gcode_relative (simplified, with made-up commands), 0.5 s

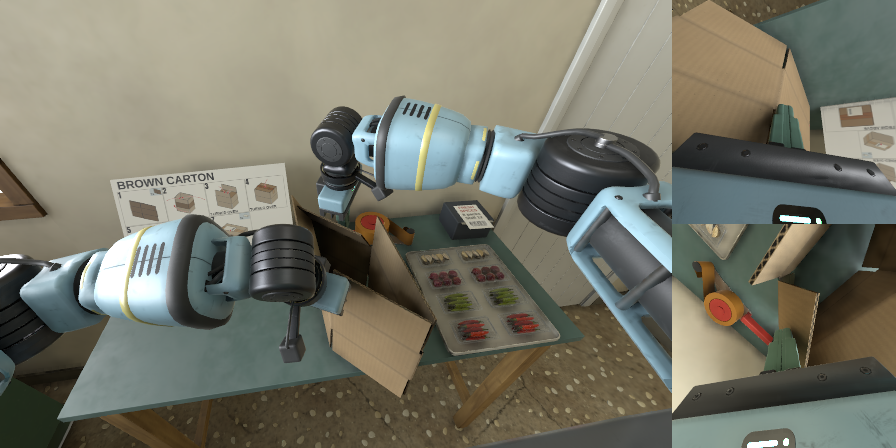R 567 -96 237, 17 -9 -98, -85 49 -19, 0. L 406 -32 200, 38 -22 -90, 49 87 -1, 0. Base. Head -9 40. Camera 118 -12 617, 76 -11 -65, -15 -99 0

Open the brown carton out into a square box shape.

T1 G91 G1 X0.0 Y0.0 Z0.0 A0.0 B0.0 C0.0 S5.0
T2 G91 G1 X-0.5 Y0.1 Z-0.1
